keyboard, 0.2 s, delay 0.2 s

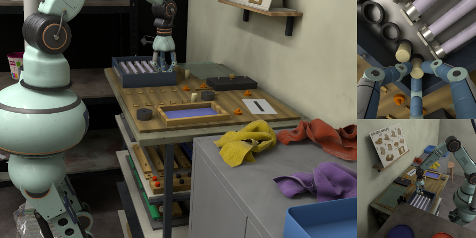R -47 429 1613, 1 100 1, 78 -2 63, 16, tips 0 -15 146, 14 8 147, -14 8 147. Base. Camera 495, 1 37 93, 100 -3 0

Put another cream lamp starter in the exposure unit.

> z18 thumb 0 -9 -1 index 7 4 -1 middle -7 4 -1
